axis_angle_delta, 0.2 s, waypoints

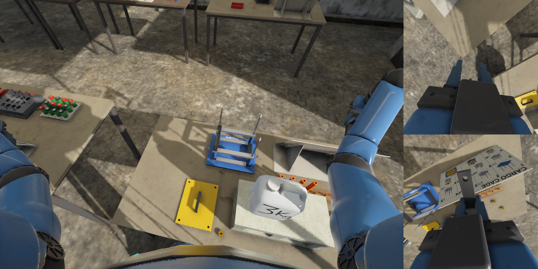R 574 -605 408, 11 -9 -99, -44 -90 3, 23. L 469 731 412, 5 19 -98, 45 -88 -15, 40. Base. Head 0 54. Camera 106 -2 979, 58 0 -81, 0 -100 0

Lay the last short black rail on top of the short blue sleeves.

right position: -0.1 0.1 0.2; rotation: -0.47 -0.88 0.07 0.2; gripper: 0.0
left position: -0.1 0.1 0.0; rotation: -0.45 -0.89 -0.01 0.1
base: 0.8 4.2 6.0
